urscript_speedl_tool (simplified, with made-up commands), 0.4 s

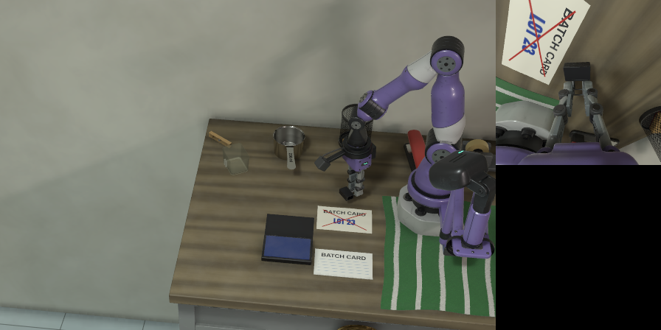R 274 1321 1429, 8 100 1, -47 3 88, 13. Camera 1358, 1 66 75, 100 -1 0

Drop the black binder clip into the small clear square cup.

speedl(in_tool([0.060, 0.078, -0.088, -0.26, 0.05, -0.65]), a=5)
rq_move(227)
